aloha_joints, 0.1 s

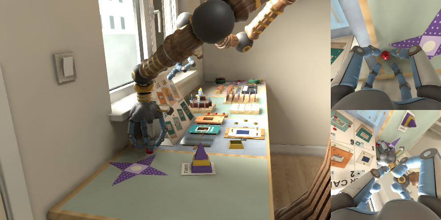R joints 43 47 -81 110 62 -74 -18, 653 42 292, 17 59 -79, 22 76 62, 14, tips 0 0 178, 34 0 132, 0 34 132, -34 0 132. L joints 35 62 -103 73 65 -70 -12, 723 181 39, 0 0 -100, -53 85 0, 49, tips 0 35 179, 35 0 179, 0 -34 179, -35 0 179. Torso joints 484. Base. Camera 355 1177 444, 27 -93 -25, -96 -26 -7
[0.604, 1.075, -1.806, 1.267, 1.134, -1.221, -0.207, 0.25, 0.000, 0.035, 0.179, 0.035, 0.000, 0.179, 0.000, -0.034, 0.179, -0.035, 0.000, 0.179, 0.748, 0.818, -1.407, 1.917, 1.076, -1.286, -0.314, 0.07, 0.000, 0.000, 0.178, 0.034, 0.000, 0.132, 0.000, 0.034, 0.132, -0.034, 0.000, 0.132, 0.484, 0.000, 0.000, 0.000]

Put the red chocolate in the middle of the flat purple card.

[0.604, 1.072, -1.808, 1.266, 1.131, -1.219, -0.206, 0.25, 0.000, 0.035, 0.179, 0.035, 0.000, 0.179, 0.000, -0.035, 0.179, -0.035, 0.000, 0.179, 0.748, 0.818, -1.407, 1.916, 1.076, -1.286, -0.315, 0.08, 0.000, 0.000, 0.178, 0.034, 0.000, 0.132, 0.000, 0.035, 0.132, -0.035, 0.000, 0.132, 0.484, 0.000, 0.000, 0.000]
